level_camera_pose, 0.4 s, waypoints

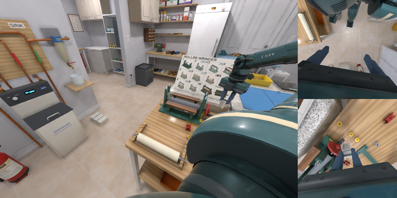R 430 322 457, 0 100 0, 48 0 -88, 24. L -241 92 15, 0 100 0, -78 0 -62, 110. Base. Head -39 34. Camera 511, 0 57 82, 100 0 0
R607581364500600500548500412024 L440523254500600500422500438110 B500500500 E500500

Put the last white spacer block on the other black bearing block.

R592562377500600500582500443016
